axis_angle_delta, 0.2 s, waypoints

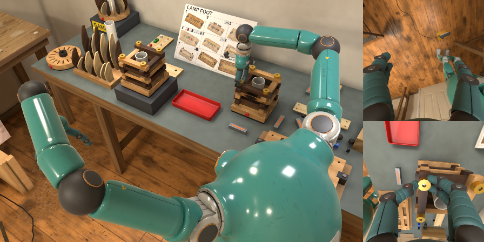R 509 -324 183, -1 0 -100, 53 -85 0, 16, tips 0 -17 145, 12 15 146, -12 16 146. L 401 458 358, 0 -1 -100, 0 -100 1, 126, tips 0 75 145, 12 -74 147, -12 -74 147. Base. Camera -316 449 1112, 60 -34 -73, -53 -84 -5

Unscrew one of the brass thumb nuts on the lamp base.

right position: 0.0 -0.1 0.2; rotation: 0.00 0.00 1.00 55.1; gripper: 0.1; thumb: 0.0 1.9 -0.8; index: 0.0 -1.2 -0.4; middle: 0.0 -1.5 -0.6
left position: 0.0 0.0 0.0; rotation: 0.93 0.33 -0.16 0.4
base: 0.0 0.0 0.0
